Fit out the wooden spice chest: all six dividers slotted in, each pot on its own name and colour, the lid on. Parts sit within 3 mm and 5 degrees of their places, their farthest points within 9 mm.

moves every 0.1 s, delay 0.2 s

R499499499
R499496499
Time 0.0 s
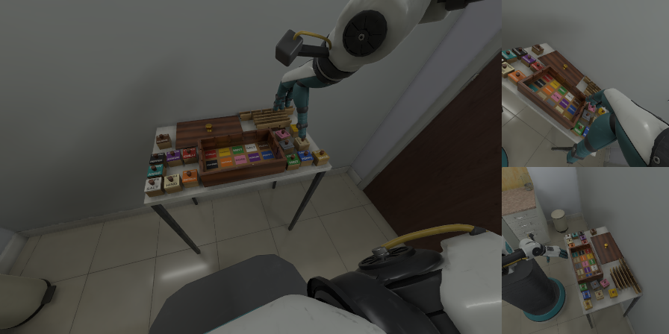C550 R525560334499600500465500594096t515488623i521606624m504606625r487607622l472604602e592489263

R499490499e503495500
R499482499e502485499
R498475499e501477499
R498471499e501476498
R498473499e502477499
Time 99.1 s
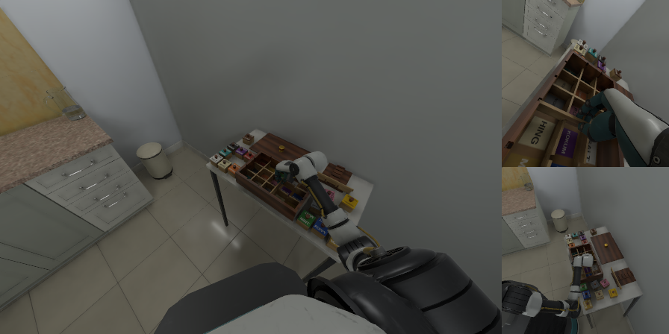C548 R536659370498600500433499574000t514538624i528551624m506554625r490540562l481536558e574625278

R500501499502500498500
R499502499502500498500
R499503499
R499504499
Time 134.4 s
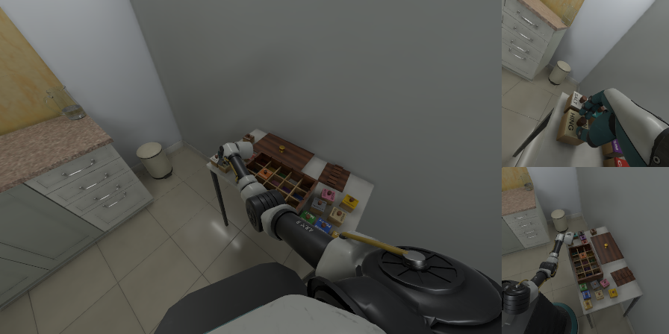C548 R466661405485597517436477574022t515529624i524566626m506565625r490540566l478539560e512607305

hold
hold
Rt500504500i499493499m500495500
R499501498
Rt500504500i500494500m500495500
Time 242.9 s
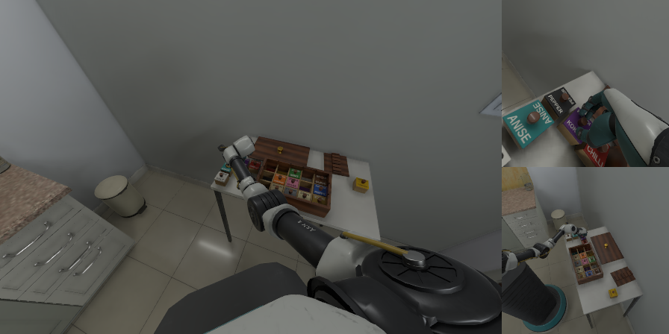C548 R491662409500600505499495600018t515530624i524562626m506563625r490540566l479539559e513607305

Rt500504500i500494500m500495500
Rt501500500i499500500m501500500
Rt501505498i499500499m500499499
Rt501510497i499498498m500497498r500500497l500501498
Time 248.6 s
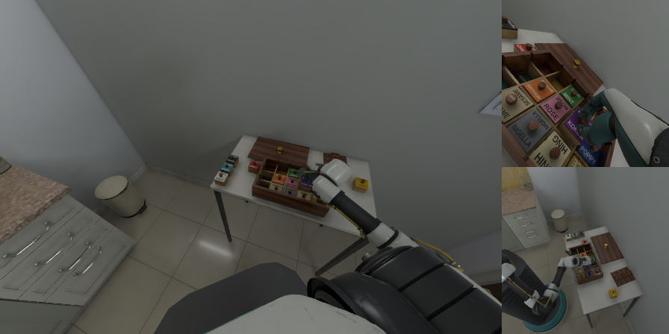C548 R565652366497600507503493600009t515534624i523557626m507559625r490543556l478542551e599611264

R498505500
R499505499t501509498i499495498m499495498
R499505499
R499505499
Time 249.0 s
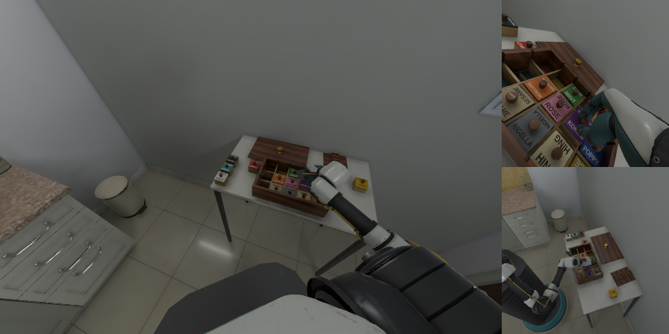C548 R565655366497600507503493600009t515534624i523557626m507559625r490543556l478542551e597613264

R499505500
R499504500
R499505500
R499505500
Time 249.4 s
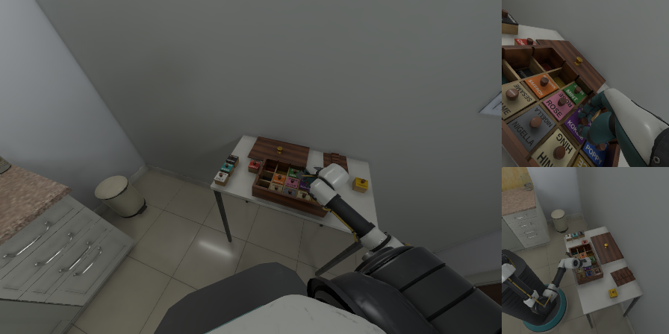C548 R565657366497600507503493600009t515533624i523557625m506559625r490543556l478542551e596615263

R499505500
R499504500
hold
hold
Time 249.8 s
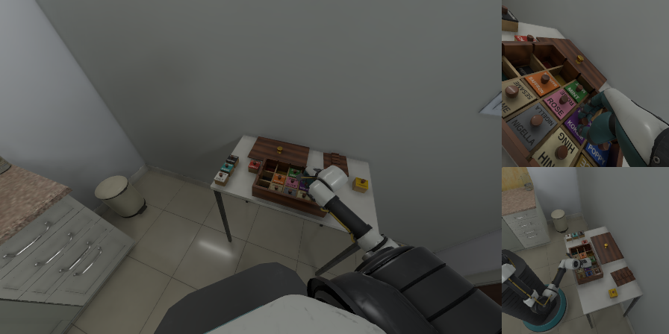C548 R565659366497600507503493600009t515534624i523557625m506559625r490543556l478542551e594617262

R499499499
Rt500504499i500498499m500498499
Rt500499500i500501500m500501500
Rt500497500i500503500m500503500
Rt500497500
hold
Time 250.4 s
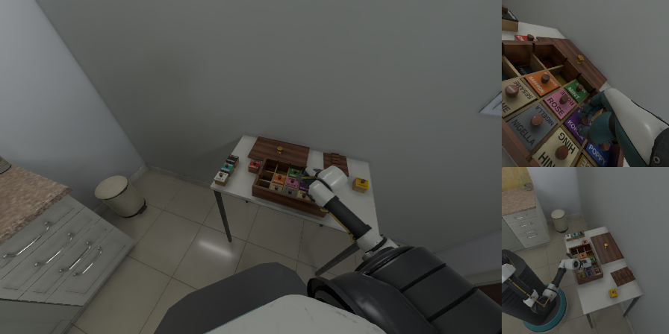C548 R565659366497600507503493600011t515533624i524558625m506560625r490543556l478542551e594617262

R499498500t500498500
R499497500t500495500i500505500m500503500r500499502l500499501
R498494500t500495500r500498506l501498505
R494488502t500498500r500498504l500499503
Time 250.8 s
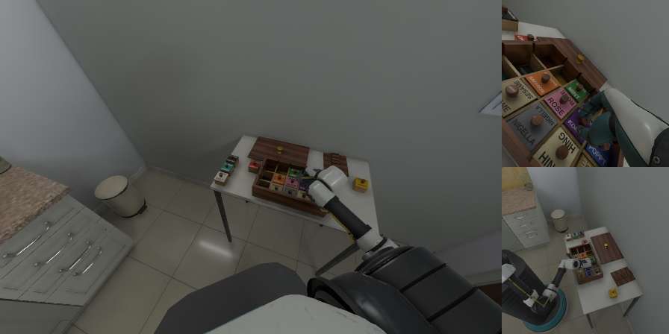C548 R565659366497600507503493600017t515530624i524561625m506563625r490543556l478542551e594616262

R487480504500499501500i500502500r500497504l501498505
R474476509500497502500r500498504l500500503
R459477514500495502500
R447481519500493502500l500500502
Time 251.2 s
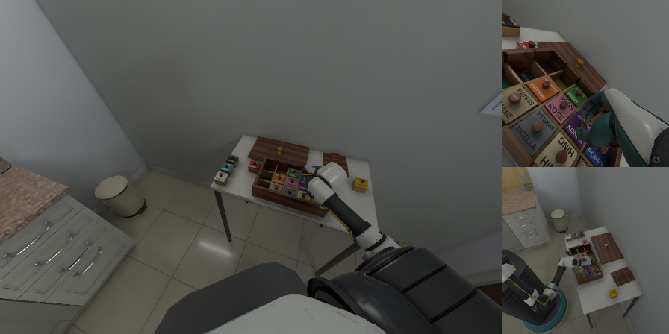C548 R561653367496600507502493600022t515528624i524565625m506565625r490540562l478540557e592617265

R441486521500493503500r500500502
R439490521499493503500
R440493520499493503500l501500501
R440495520500492503500r500501501
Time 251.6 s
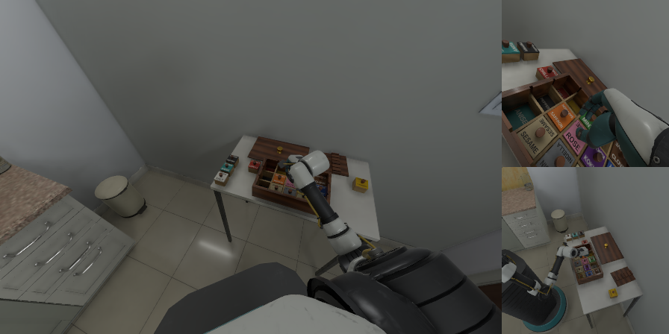C548 R540648375491599506493494600022t515528624i524565625m506565625r490539565l478540558e566629275

R441497520500492503500
R441498520500493503500l500499501
R441498520499493503500
R441500520499493503500
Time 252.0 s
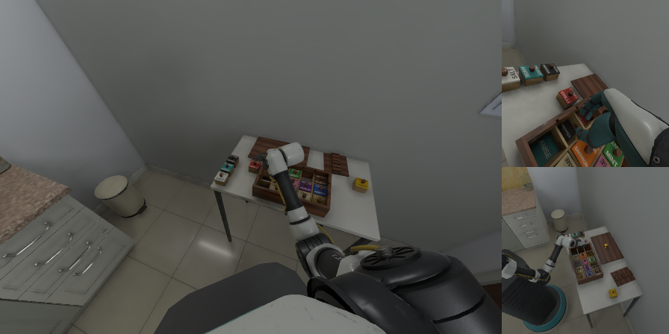C548 R516647383487599504483494598022t515528624i524565625m506565625r490540566l479540559e541629284

R440501520500492503500
R441503519500493503500
R441504519500493503500
R444507519499493503500
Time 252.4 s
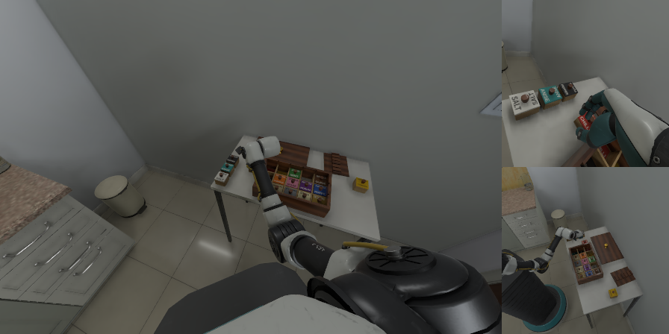C548 R493648391483599501473495596022t515528624i524565625m506565625r490540566l479539560e524623292

R448512518499493503500
R459514514500495502500
R474515508501497502500
R488512503501499501500
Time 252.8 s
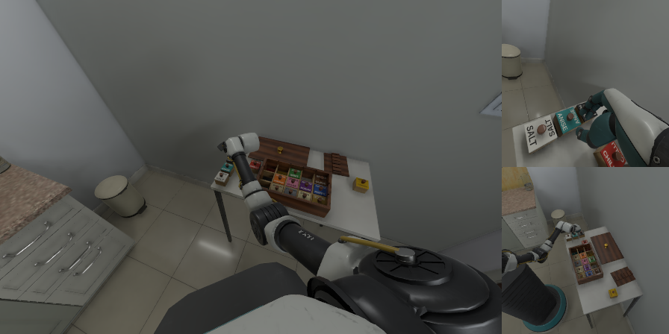C548 R473652398480598497465495593022t515528624i524565625m506565625r490540566l479539560e513612300

R496507500
R498502499
R499500499
hold
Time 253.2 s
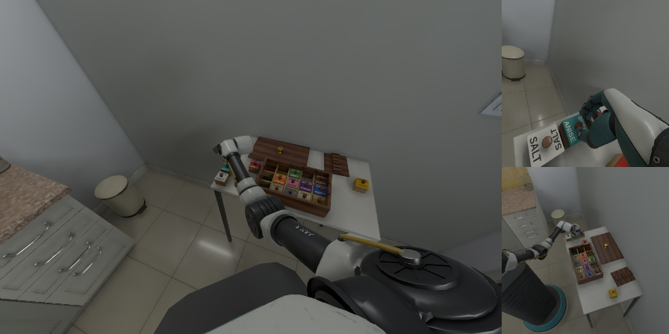C548 R470656399479598498464494593022t515528624i524565625m506565625r490540566l479539560e511611301

hold
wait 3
R501498497
hold
hold
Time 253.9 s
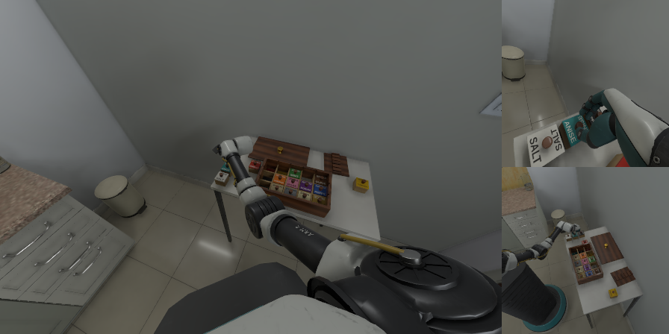C548 R470656399479598498464494593022t515528624i524565625m506565625r490540566l479539560e511611301

hold
R500503498
R500508497499500500500
R500511496
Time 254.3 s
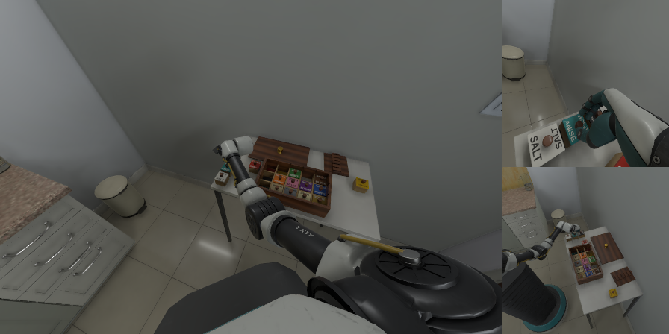C548 R470657399479598498464494593022t515528624i524565625m506565625r490540566l479539560e511611301

R500509497
R500505498
hold
R499499499
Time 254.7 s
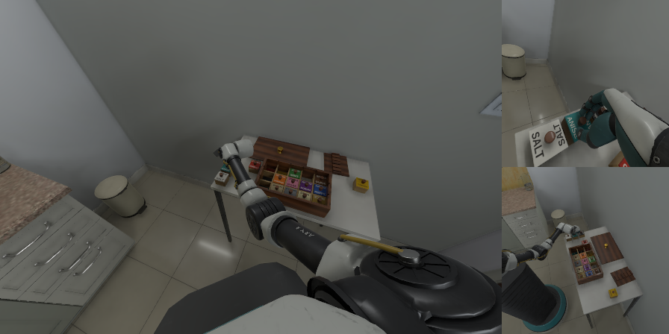C548 R470661398479598497464495593022t515528624i524565625m506565625r490540566l479539560e512611301

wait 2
Rt500504500i500495500m500496500
R499499499
Rt500504500i500495500m500496500
Rt500504500i500495500m500495500
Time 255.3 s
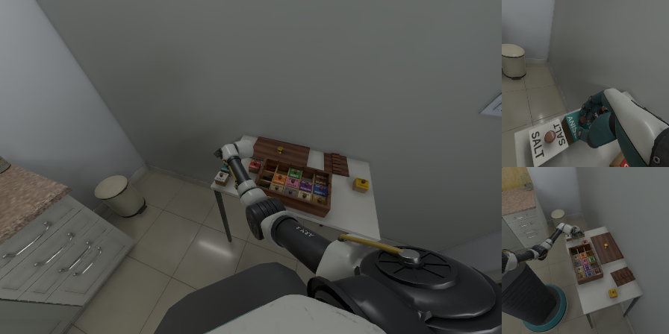C548 R470661398479598497464495593017t515530624i524562625m506562625r490540566l479539560e512611301

Ri500495500
Rt500501500i500495500m500495500
R500499498t500503499i500499499m500499499l500500499
Rt501508497i499498498m500498498r500500498l500501498
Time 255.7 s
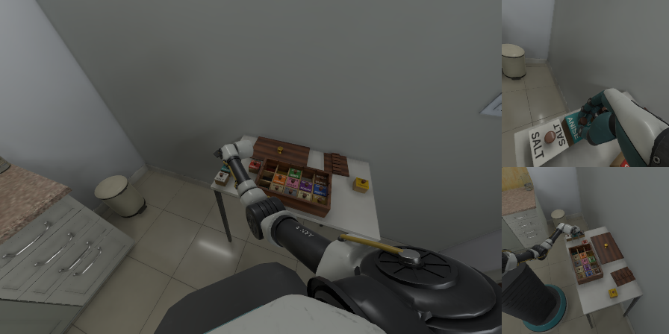C548 R470661398479598497464495593011t515532625i524558626m506558626r490540566l479539560e512611301

Rt501513496i499496498m500497498r500500497l501500497
Rt501511497m500496498r500500497l501501497
Rr500500497
R500496499r500500497l501500498
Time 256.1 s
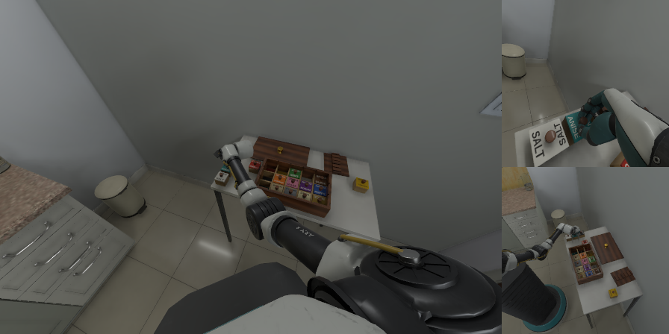C548 R470662398479598497464495593009t515534624i524558625m506559625r490540563l479539557e512611301

R500494499r500500497l500500498
R499487499
R499480499r500500497l500500498
R500466498
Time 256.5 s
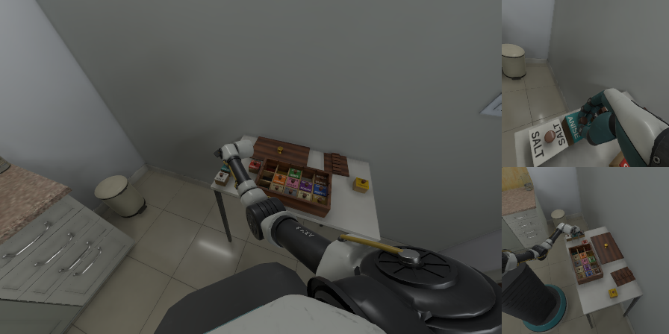C548 R470660398479598497464495593009t515534624i524558625m506559625r490540560l479540555e512611300

R502452497r500501497l500501498
R508444493
R517443488
R530452480i498494498r499501499l500501499
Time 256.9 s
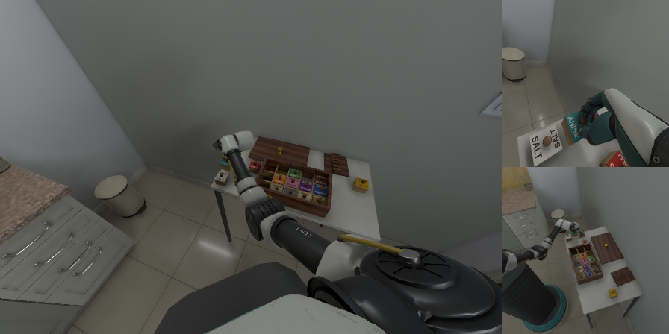C548 R471644397479598497464495593009t515534624i524558625m506559625r491541557l479540552e511611300

R541465473501499500500
R549481468
R553491466r500502499
R554497466500500501500
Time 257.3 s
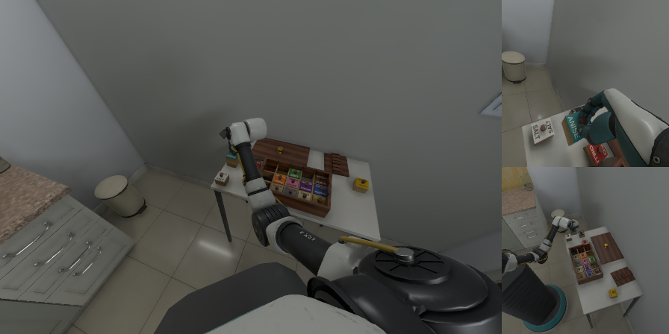C548 R486630388478598499464493593009t515534624i523558625m506559625r490541556l478541551e519618296

R554499465
R554503465
R552508466500500500500
R542520472501499500500
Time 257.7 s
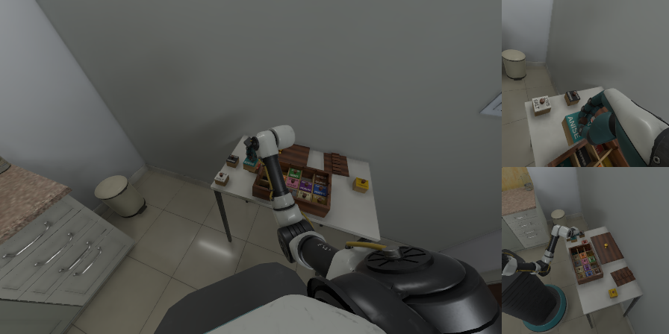C548 R507630376478597499464492593009t515534624i523558625m506559625r490543556l478542551e541627288

R526533481
R512537490
R503531496
R500519500
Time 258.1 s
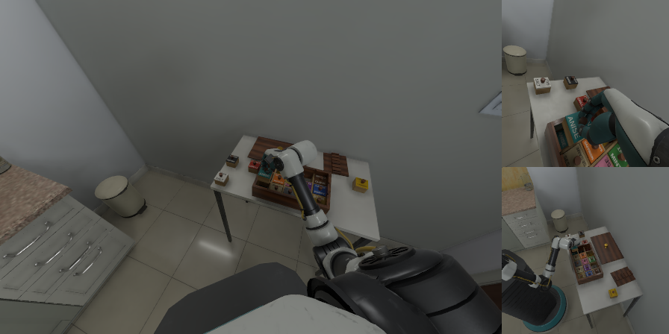C548 R518641368477597500463492593009t515534624i523558625m506559625r490543556l478542551e559630277

R499510500
R500504500
hold
hold
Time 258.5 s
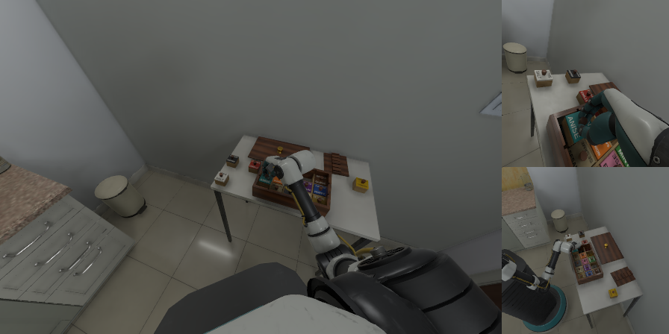C548 R519647368477597500463492593009t515534624i523558625m506559625r490543556l478542551e560631274

hold
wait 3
R498498499
hold
hold
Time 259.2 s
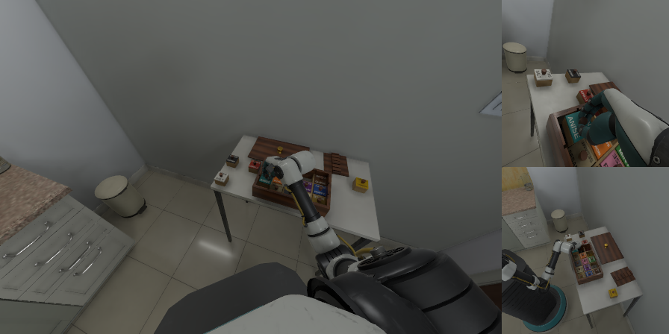C548 R519647368477597500463492593009t515534624i523558625m506559625r490543556l478542551e560631274

R499498500
hold
hold
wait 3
R498499498
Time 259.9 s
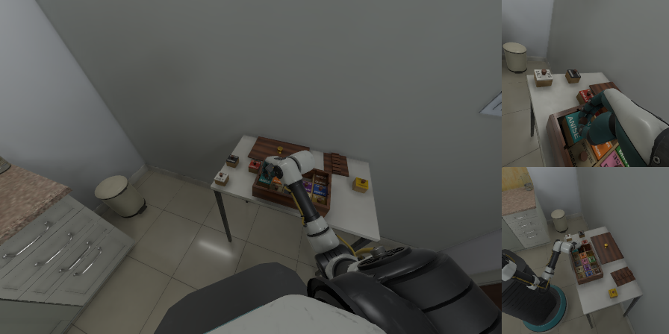C548 R519647368477597500463492593009t515534624i523558625m506559625r490543556l478542551e560631274

R496500498499499500500
R494501497499498500500
R494501497499498499500
R494501497499498499500
R494501497499498499500
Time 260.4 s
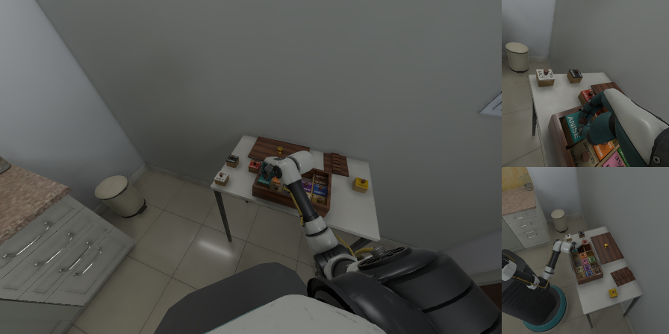C548 R517648367478597498461493592009t515534624i523558625m506559625r490543556l478542551e558631274

R496502498
R498504499
R499505499
R499505499
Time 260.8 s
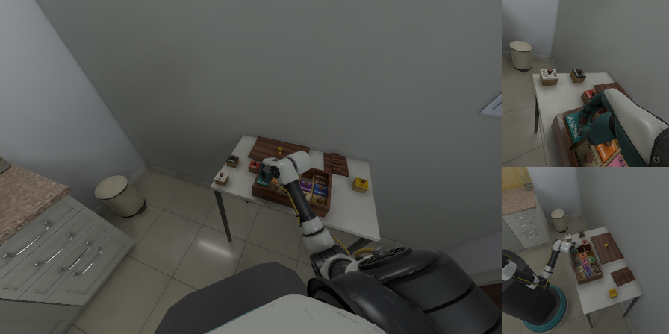C548 R516649367479598497460494591009t515534624i523558625m506559625r490543556l478542551e556632274

R499504499t500509497i500495498
R499504499
R499505499
R499505499
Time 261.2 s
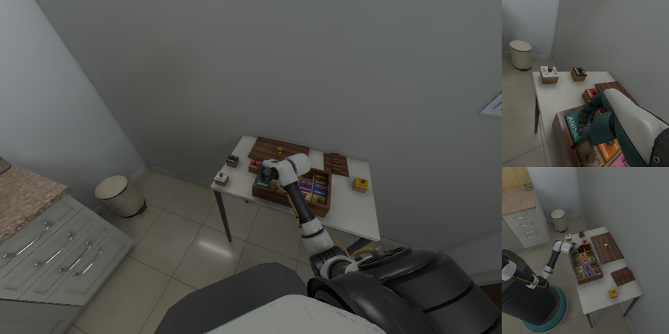C548 R516652367479598497460494591009t515534624i524558625m506559625r490543556l478542551e556632273

R500505499
R500505499
R500505499
R499505499
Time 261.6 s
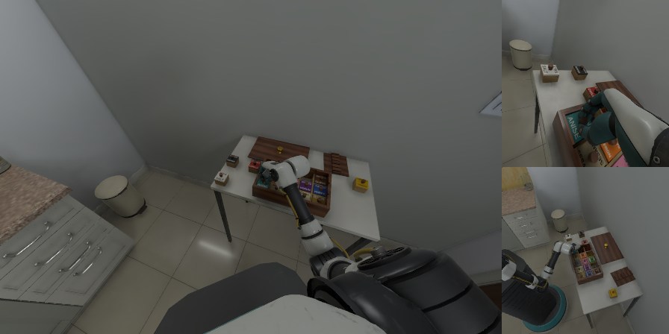C548 R516654367479598497460494591009t515534624i524558625m506559625r490543556l478542551e556632273

R499504499
R499504499
R499505500
R499505500
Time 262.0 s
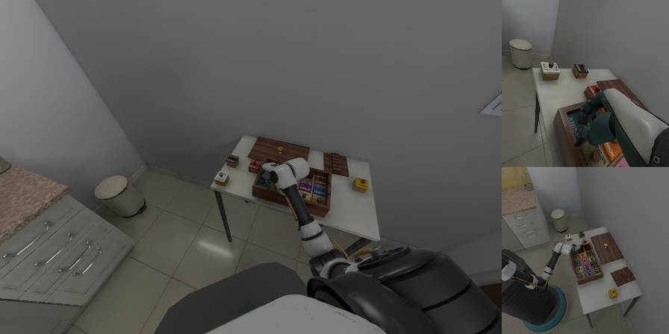C548 R516657367478598497460494591009t515534624i524558625m506559625r490543556l478542551e555633272

R499505499
R499503499
hold
hold
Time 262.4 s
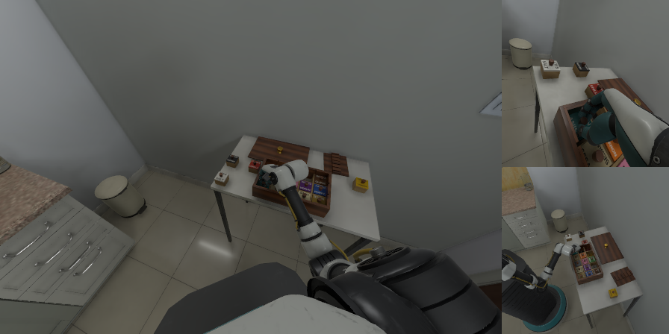C548 R516659367478598497460494591009t515534624i524558625m506559625r490543556l478542551e555633271

Rt501507498i499496499m500496499
R500498499t500502500i500499500m500499500
Rt500499500i500501500m500501500
Rt500498500i500502500m500502500
hold
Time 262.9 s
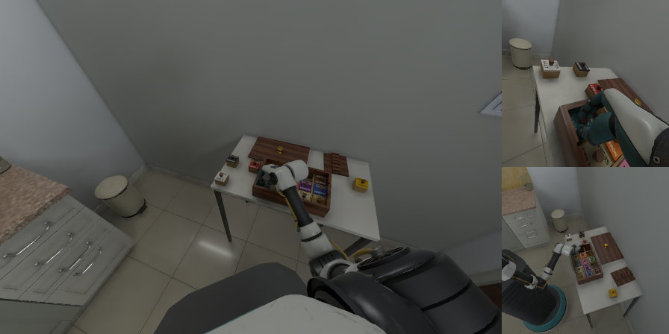C548 R516659367478598497460494591012t515533624i525560625m506560625r490543556l478542551e555633271

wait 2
R499495499t500498500i500502500m500503500
R498491500
R496481501500499500500t500498500i500504500m500503500r500499501l500499501
R490473503500497500500t500498500r500499502l500499504
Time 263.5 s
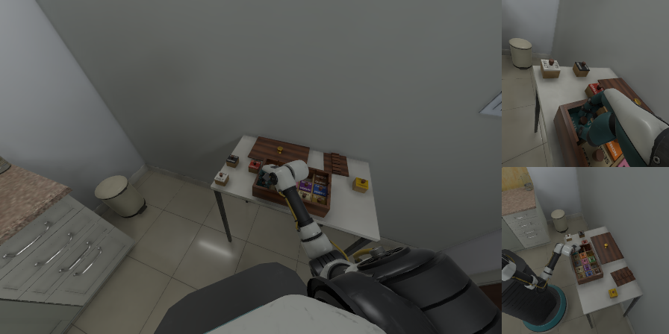C548 R516658367478598497460494591016t515531624i525561625m506562625r490543556l478542551e555633272

R476471507500492500500i499502500m500501500r500498506l500499503
R460476512500487500500m500501500r500499504l501498504
R449484515499484500500r500497504l501498503
R446492517499483499500r500498503l501499503
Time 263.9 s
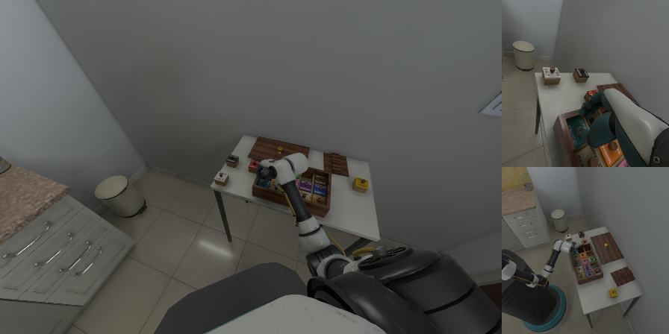C548 R510649369479598496454494588020t514529624i524565625m506565625r490541560l478540554e547631279

R445496517500482500500r500499503
R446499517500482500500r500500502l500500502
R447501516500483500500r500500502
R447504515501483500500r500500502
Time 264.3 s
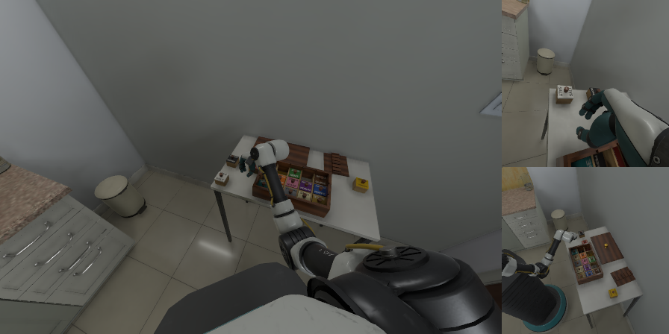C548 R490647375481598490434495575021t514529624i524565625m506565625r490539564l479539558e529625290

R450510514501484500500r500501501l500500501
R456515513501486500500r500501501
R470517509500491500500
R483516504501495500500
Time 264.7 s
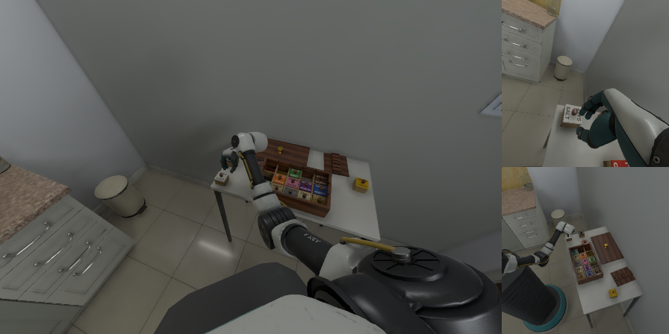C548 R470650381484598486419495559021t514529624i524565625m506565625r490540565l478539559e516614301

R494511501501498500500
R498506499
R500501499
hold
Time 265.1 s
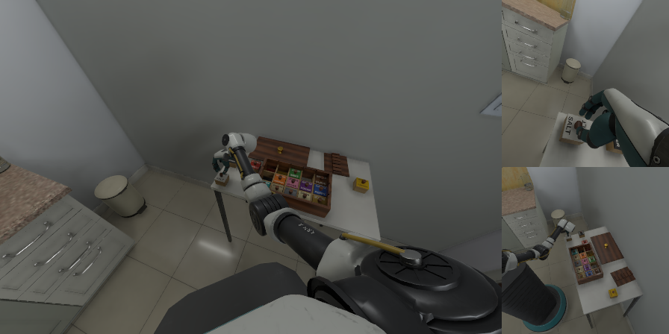C548 R464656383485598485415495552021t514529624i524565625m506565625r490540566l478539560e514610303

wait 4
R500498498
hold
hold
hold
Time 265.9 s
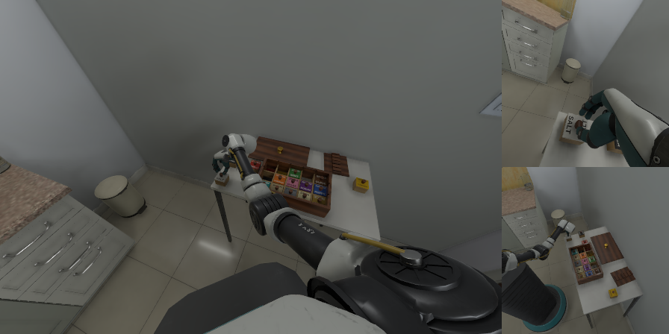C548 R464656383485598485415495553021t514529624i524565625m506565625r490540566l478539560e514610303

R500504498
R500508497
R500511497
R499509498
R499506499
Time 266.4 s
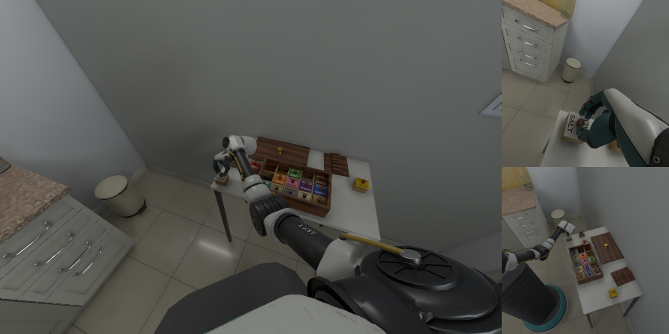C548 R464659383485598485415495553021t514529624i524565625m506565625r490540566l478539560e514611303

hold
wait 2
R500499498t501503501i500495500m500495500
hold
Rt500504500i500495500m500495500
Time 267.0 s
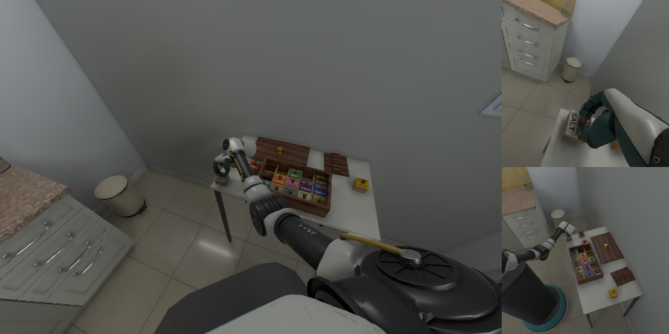C548 R464661383485598485415495553021t514529624i524565625m506565625r490540566l478539560e514611303

Rt500505500i500495500m500495500
Rt500505500i500495500m500495500
Rt500499500m500499500
Rt500505499i499498499m500498499
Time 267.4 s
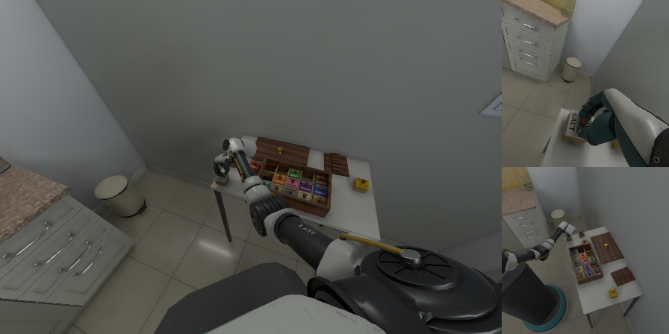C548 R464662382485598485415495553011t515533625i524559626m506559626r490540566l478539560e514611303

Rt501510497i499497498m500497498r500500498l501501498
Rt501514496i499496498m500495498r500500497l501501497
Rt501512496i499495498m500495497
Rt501512496i499493498m500493497r500500497l501500497
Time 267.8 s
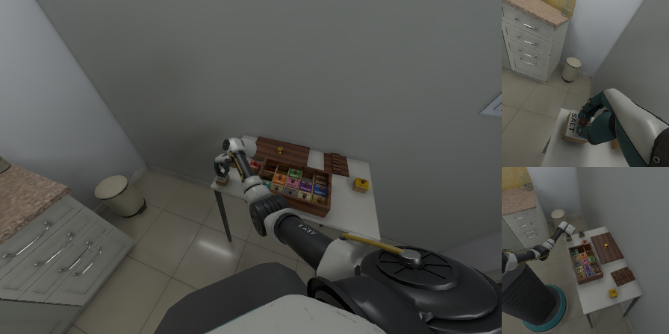C548 R464662382485598485415495553010t515533625i524558625m506559626r490540565l479539559e514611303

R499497499r500500497
R500495499l500500498
R500489499r500500497l500500498
R501482499
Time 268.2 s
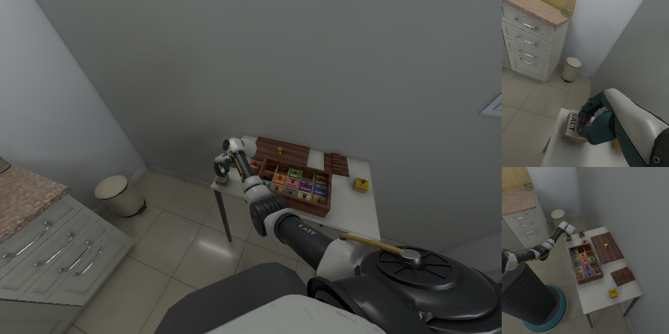C548 R464661382485598485415495553009t515534624i524557625m507558625r490540561l479539555e514611303

R507472498r500501497l500501498
R516461498
R529456497
R540457497r499501499l500501499
